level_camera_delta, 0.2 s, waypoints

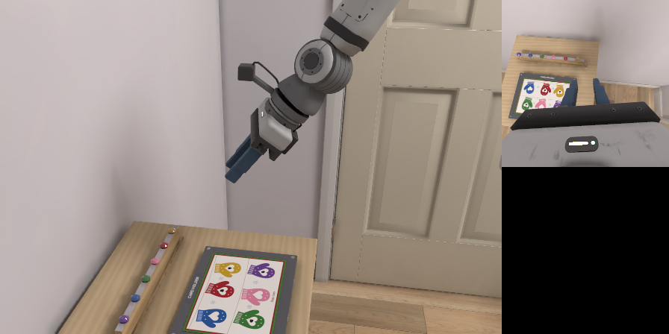R -32 400 735, -62 78 1, 0 -2 100, 29. Camera 548, -1 48 88, 100 1 0

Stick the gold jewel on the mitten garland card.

R475524480499511510495
